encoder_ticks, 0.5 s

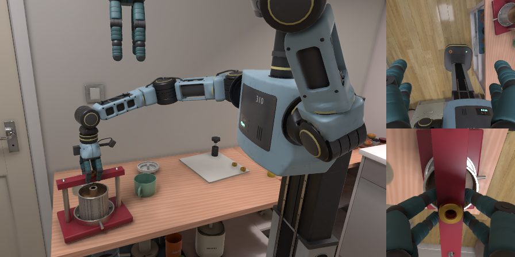R joints 81 38 -94 63 88 -77 -83, 586 -278 992, 0 0 -100, -32 95 0, 27, tips 19 -22 130, 19 22 131, -19 22 131, -19 -22 131. L joints 154 10 -133 57 -27 109 -58, 458 122 1456, 0 0 -100, 0 -100 0, 112, tips 19 66 131, 19 -66 131, -19 -66 131, -19 66 131. Torso joints 832. Base. Camera 472 667 1490, -25 -91 -32, -97 24 5
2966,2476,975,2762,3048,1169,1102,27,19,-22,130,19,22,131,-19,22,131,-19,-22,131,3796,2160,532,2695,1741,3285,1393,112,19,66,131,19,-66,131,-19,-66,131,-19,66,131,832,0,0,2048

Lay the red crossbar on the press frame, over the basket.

2960,2463,974,2743,3046,1168,1097,14,19,-19,130,19,17,129,-19,17,129,-19,-17,129,3796,2160,532,2695,1741,3285,1393,112,19,66,131,19,-66,131,-19,-66,131,-19,66,131,832,0,0,2048
